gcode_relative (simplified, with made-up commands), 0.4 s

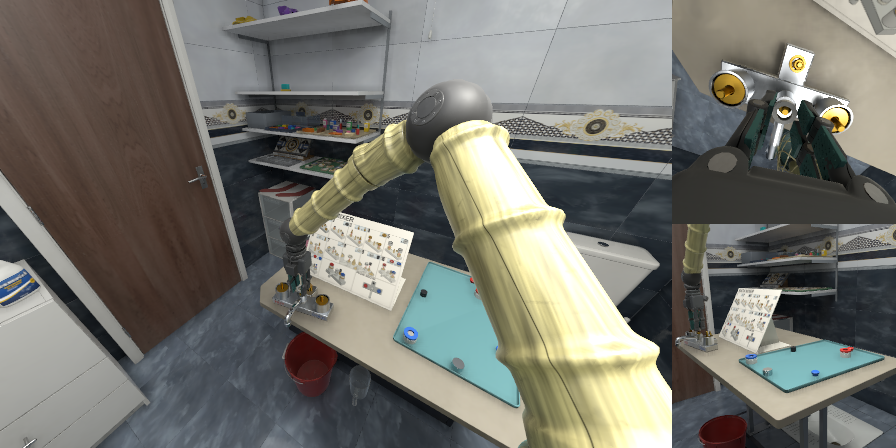R 715 126 106, 1 0 -100, -36 -93 -1, 30. Base. Camera 140 -1 702, 86 0 -51, 0 -100 0

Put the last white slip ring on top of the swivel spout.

G91 G1 X-0.5 Y0.2 Z-2.0 A0.0 B0.0 C0.0 S20.9
